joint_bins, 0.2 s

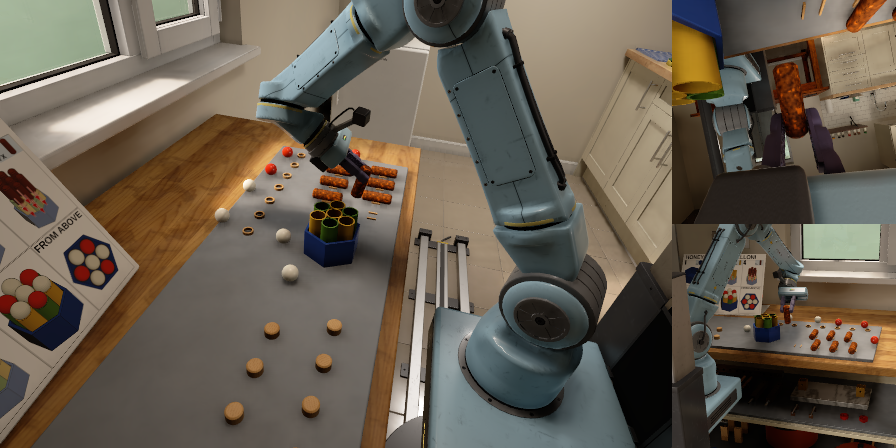R joints 24 30 3 103 -63 118 -57, 371 -203 140, -79 -10 -60, 10 -99 2, 22. Torso joints 429. Base. Camera 291 450 495, 15 -80 -59, -97 -24 8

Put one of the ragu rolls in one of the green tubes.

110 125 134 132 105 162 113 78 128 128 128 128
